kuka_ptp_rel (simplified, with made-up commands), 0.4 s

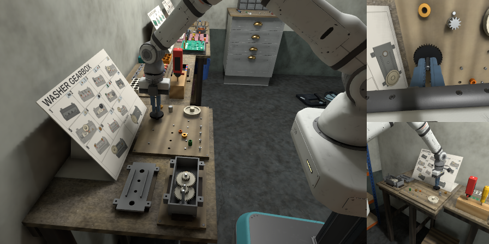R joints 15 51 85 0 44 -109, 660 -157 53, 0 0 -100, -100 -8 0, 8. Torso joints 541. Base. Camera 429 581 517, 13 -81 -57, -99 -17 1

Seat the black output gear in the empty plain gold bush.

PTP_REL {A1 0.00, A2 -0.89, A3 0.13, A4 0.00, A5 0.73, A6 0.00}
GRIP(0.5)
